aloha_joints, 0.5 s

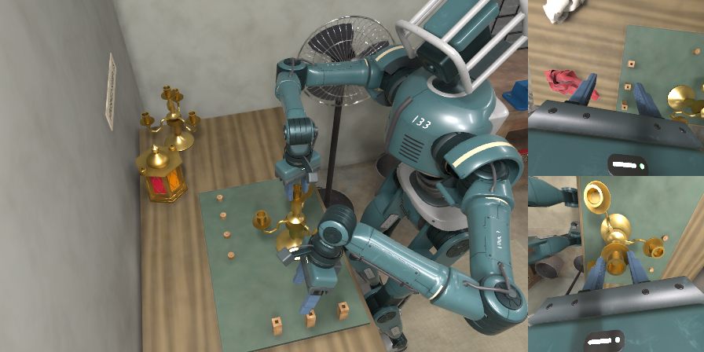R joints 94 9 -84 90 -86 97 -28, 422 37 257, 0 1 -100, 94 34 0, 39. L joints 85 64 -71 106 -104 94 32, 498 335 273, 31 8 -95, -11 -99 -11, 66. Torso joints 446. Base. Camera 652 745 1081, -14 -69 -72, -97 23 -3
[1.480, 1.111, -1.234, 1.847, -1.809, 1.635, 0.564, 0.60, 1.648, 0.150, -1.460, 1.564, -1.494, 1.688, -0.495, 0.35, 0.446, 0.000, 0.000, 0.000]

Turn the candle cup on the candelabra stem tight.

[1.480, 1.111, -1.234, 1.847, -1.809, 1.635, 0.564, 0.60, 1.646, 0.149, -1.457, 1.561, -1.494, 1.693, -0.616, 0.15, 0.446, 0.000, 0.000, 0.000]
